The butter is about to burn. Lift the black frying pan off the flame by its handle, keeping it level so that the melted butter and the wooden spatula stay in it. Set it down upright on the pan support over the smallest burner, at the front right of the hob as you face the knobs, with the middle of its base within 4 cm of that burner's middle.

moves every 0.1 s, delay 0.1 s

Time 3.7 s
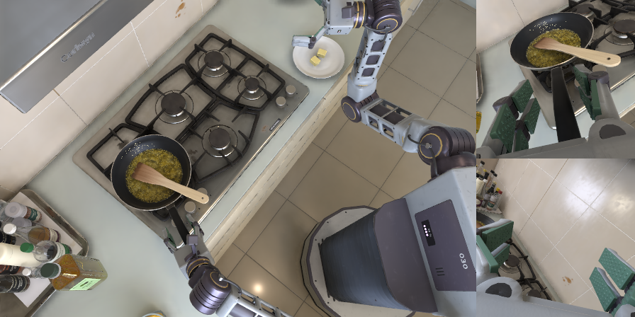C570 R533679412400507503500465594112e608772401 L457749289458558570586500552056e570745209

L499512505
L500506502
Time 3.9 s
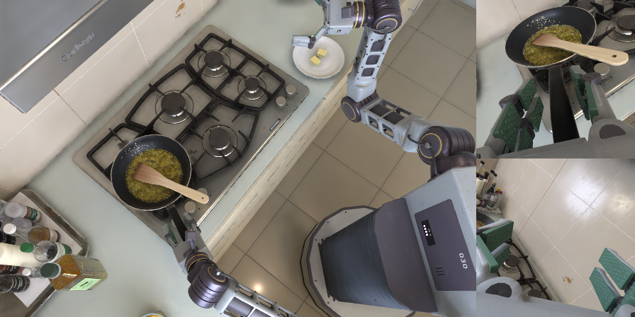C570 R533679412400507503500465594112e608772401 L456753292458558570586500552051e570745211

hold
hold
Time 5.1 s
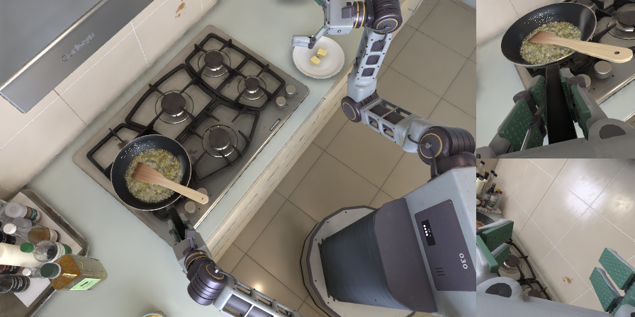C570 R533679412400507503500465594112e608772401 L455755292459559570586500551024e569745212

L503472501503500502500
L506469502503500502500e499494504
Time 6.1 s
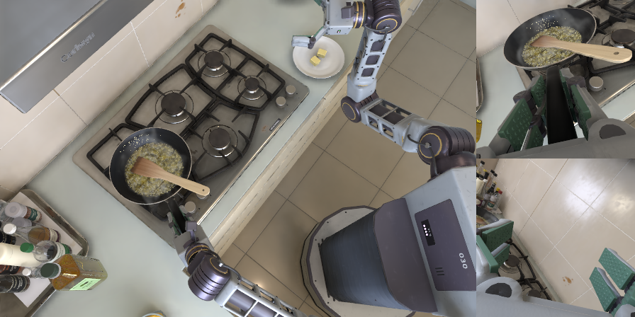C570 R533679412400507503500465594112e608772401 L458742295458559569586500552024e568740213

hold
hold
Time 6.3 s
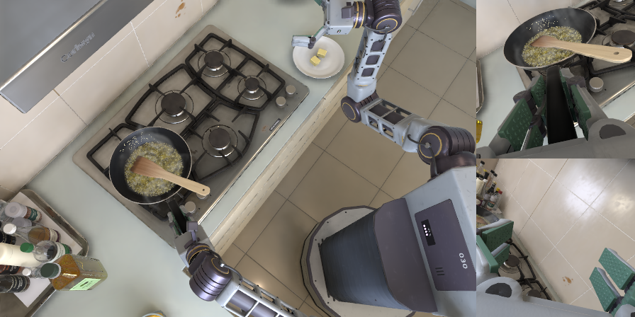C570 R533679412400507503500465594112e608772401 L458741295457557570586500552024e569741213

L502496499503500502500
L502496499504500503500
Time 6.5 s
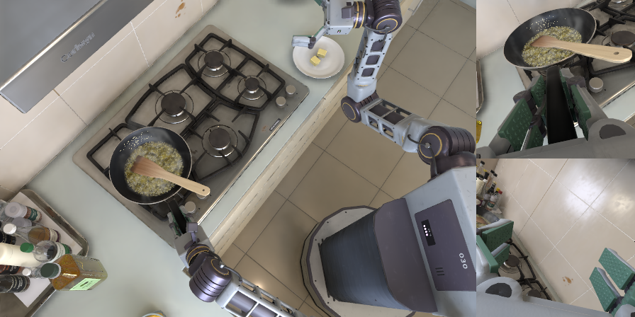C570 R533679412400507503500465594112e608772401 L458741295458557570586500552024e569741213

hold
hold
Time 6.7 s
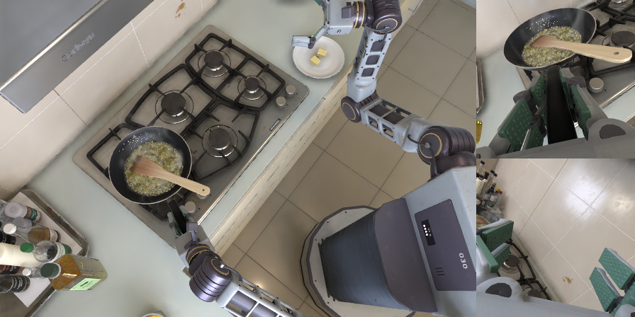C570 R533679412400507503500465594112e608772401 L458741295458557570586500552024e569742212

L505496502
L508496507
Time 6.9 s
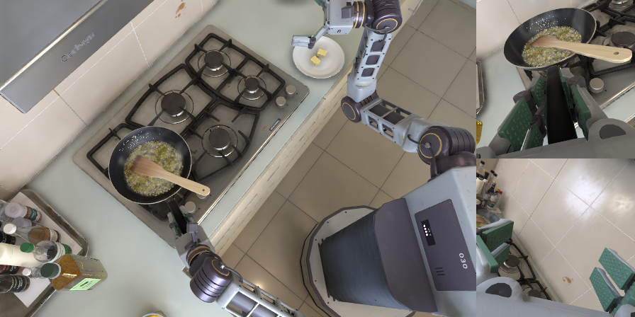C570 R533679412400507503500465594112e608772401 L458741295457556571586500552024e569742212

L514496514504501502500
L520496520504502503500
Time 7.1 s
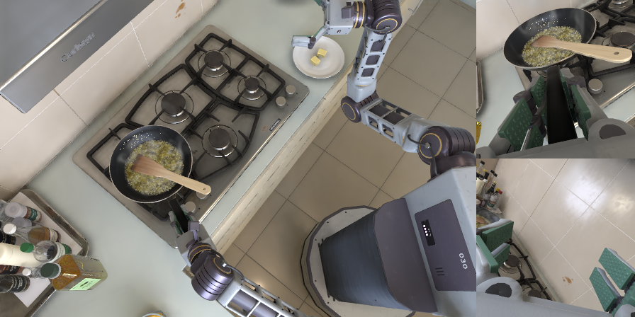C570 R533679412400507503500465594112e608772401 L459742296457556570585500552024e569743212

L527496528504503503500
L531496534504503502500
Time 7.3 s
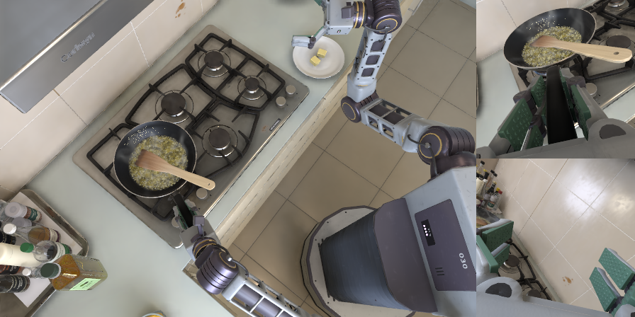C570 R533679412400507503500465594112e608772401 L462741301457556571586501551024e570745212

L534495539504504502500
L536496541504504502500
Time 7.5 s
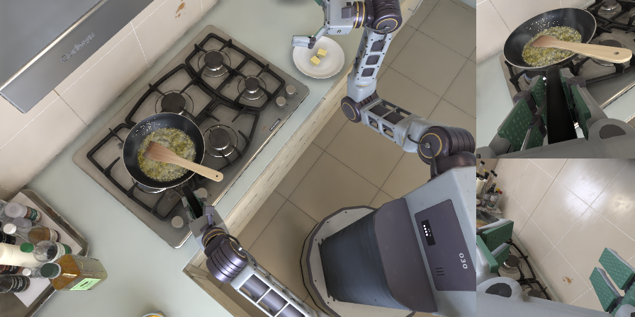C570 R533679412400507503500465594112e608772401 L468741308458555572587501550024e570748213

L537497541504504502500e503510518
L536496540503504502500e503508520
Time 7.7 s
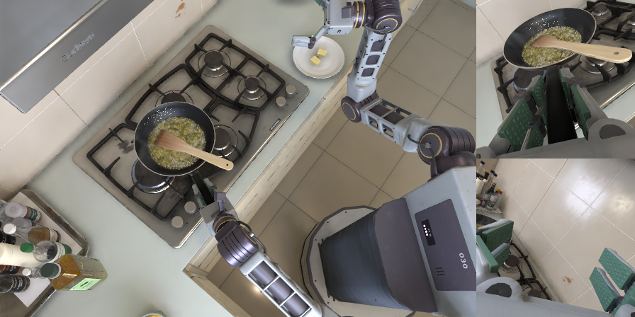C570 R533679412400507503500465594112e608772401 L474741315459555573587501549024e571750216

L537496540503504502500e503506521
L537496540504503501500e503506521
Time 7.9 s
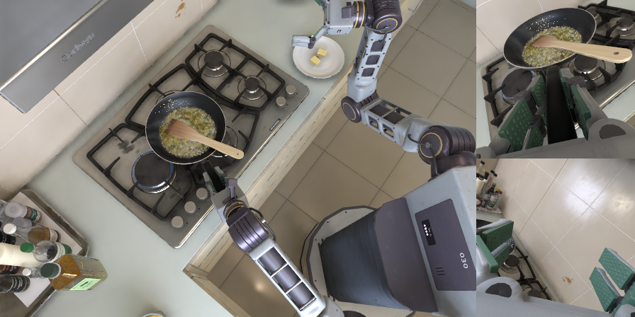C570 R533678412400507503500465594112e608772401 L483741326461555574589501546024e572751219

L537496540504503501500e503504522
L536497540504504502500e502502522
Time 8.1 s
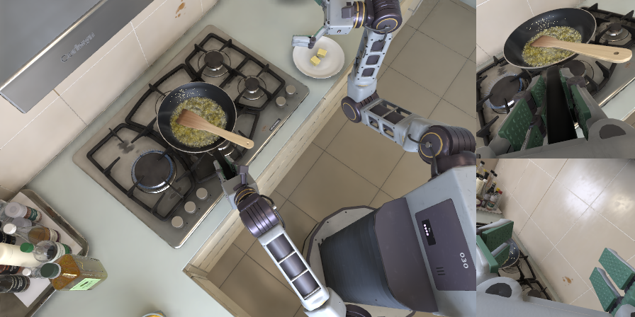C570 R533679412400507503500465594112e608772401 L490741335462555575589501545024e573752223

L536496540503504502500e498494517
L537496540503503502500e495486513
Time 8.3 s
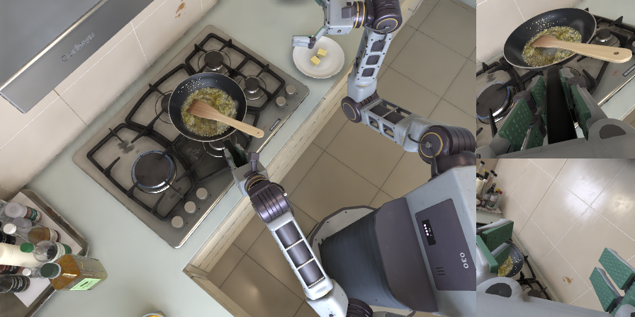C570 R533679412400507503500465594112e608772401 L498741344464555575590501543024e574752227

L537496540503503501500e496484515
L536496540504504501500e497483518
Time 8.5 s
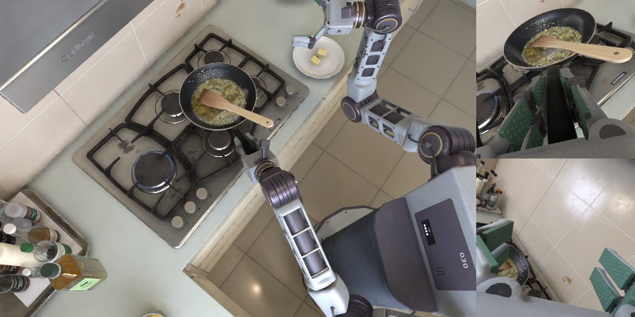C570 R533679412400507503500465594112e608772401 L503741351465555576591501541024e573749229

L536499539504504501500e498484519
L535502538e498482520
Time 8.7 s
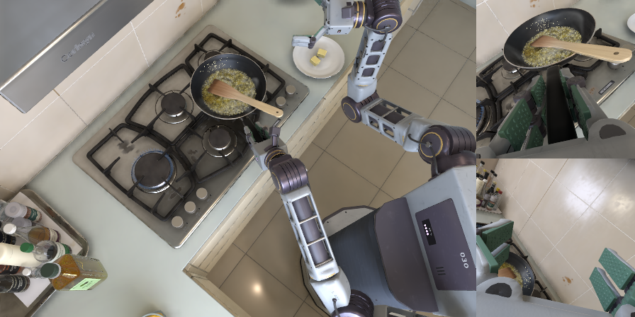C570 R533679412400507503500465594112e608772401 L512741362467555577592501539024e573745232

Re499502502 L531506534503502502500e501488521
L527511530503503501500e505499523
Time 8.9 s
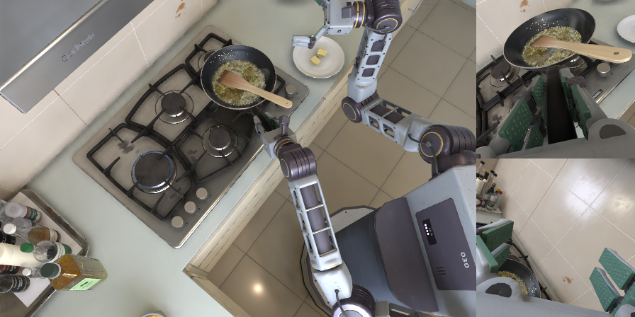C570 R533679412400507503500465594112e609772400 L520742371468555577593501537024e572741236

L521515523e507507521
L517514517504501501500e504502514
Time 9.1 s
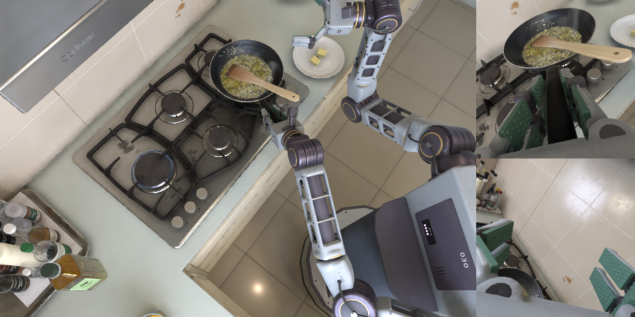C570 R533679412400507503500465594112e608772401 L525746378470556577594501535024e573740240

L511516508e500499506
Re499502502 L506512503e499499503
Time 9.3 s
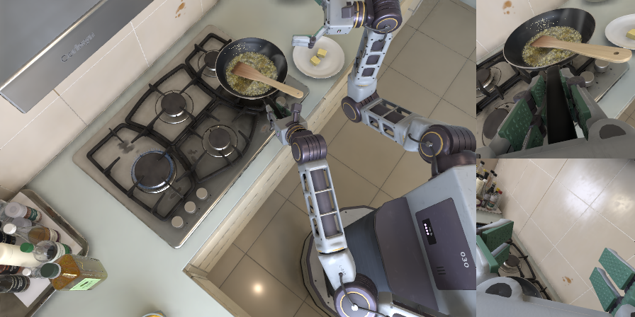C570 R533679412400507503500465594112e608772401 L529750382470555578594501535024e575740243

L501510499e499504503
L500508498e501508503
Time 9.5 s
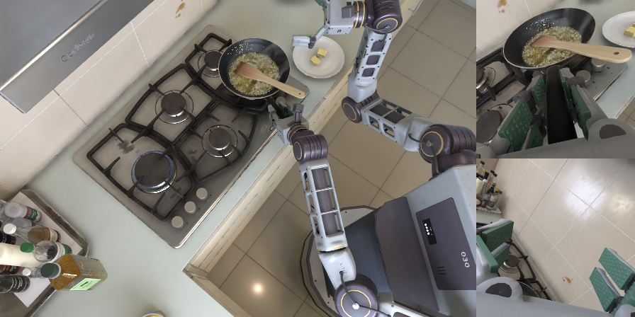C570 R533678412400507503500465594112e608772401 L530752383471555578594501534024e574739243

Le502503503
L502499498502500501500
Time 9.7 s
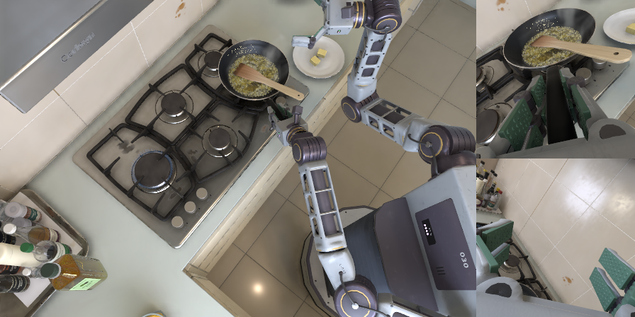C570 R533678412400507503500465594112e608772401 L530755384471555578594501534024e574740242

hold
hold
